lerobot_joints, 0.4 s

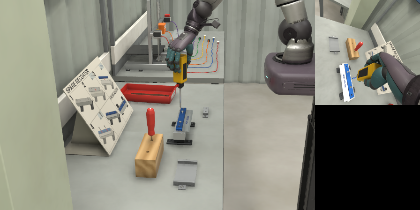R joints 26 19 20 120 53 29 -100, 466 37 286, 1 -1 -100, 69 73 0, 36, tips 4 20 123, 22 68 125, 5 73 126, -13 76 122, -27 68 110. Torso joints 865. Base. Camera 330 1484 752, 15 -91 -39, -99 -15 -3
{"j1.pos": 26.5, "j2.pos": 18.5, "j3.pos": 19.6, "j4.pos": 120.5, "j5.pos": 53.1, "j6.pos": 29.5, "j7.pos": -100.5, "grip.pos": 37, "thumb_x.pos": 4.3, "thumb_y.pos": 19.7, "thumb_z.pos": 123.3, "index_x.pos": 21.9, "index_y.pos": 67.9, "index_z.pos": 124.9, "middle_x.pos": 4.6, "middle_y.pos": 73.3, "middle_z.pos": 125.6, "ring_x.pos": -12.8, "ring_y.pos": 76.3, "ring_z.pos": 122.0, "little_x.pos": -27.4, "little_y.pos": 67.6, "little_z.pos": 109.6, "t1.pos": 865.1, "forward.pos": 0.0, "left.pos": 0.0, "turn_left.pos": 0.0}

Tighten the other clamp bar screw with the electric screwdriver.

{"j1.pos": 30.7, "j2.pos": 19.5, "j3.pos": 18.8, "j4.pos": 122.9, "j5.pos": 59.7, "j6.pos": 23.2, "j7.pos": -102.5, "grip.pos": 22, "thumb_x.pos": 7.2, "thumb_y.pos": 48.7, "thumb_z.pos": 115.3, "index_x.pos": 20.8, "index_y.pos": 53.8, "index_z.pos": 120.6, "middle_x.pos": 4.1, "middle_y.pos": 63.2, "middle_z.pos": 123.1, "ring_x.pos": -12.0, "ring_y.pos": 71.3, "ring_z.pos": 121.2, "little_x.pos": -27.3, "little_y.pos": 67.5, "little_z.pos": 109.5, "t1.pos": 865.2, "forward.pos": -0.2, "left.pos": 0.0, "turn_left.pos": 0.0}
